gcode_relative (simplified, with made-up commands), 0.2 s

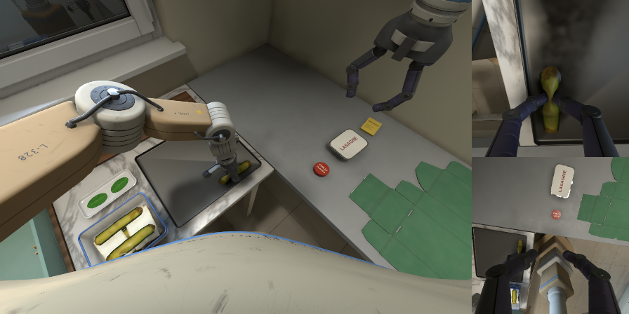R 380 -272 389, 0 0 -100, -69 -73 0, 41, tips 0 -29 146, 0 28 147. L 370 21 27, 5 -6 -100, 77 64 0, 4, tips 0 11 145, 0 -10 145. Base. Head 0 60. Camera 84 -2 663, 49 0 -87, 0 -100 0

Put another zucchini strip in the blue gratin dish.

T1 G91 G1 X0.0 Y0.0 Z0.0 A0.0 B0.0 C0.0 S40.9
T2 G91 G1 X-6.0 Y5.6 Z24.2 A0.0 B0.0 C0.0 S0.0
T2 M100 (thumb) 0.0 -1.1 0.4
T2 M100 (index) 0.0 1.0 -0.1
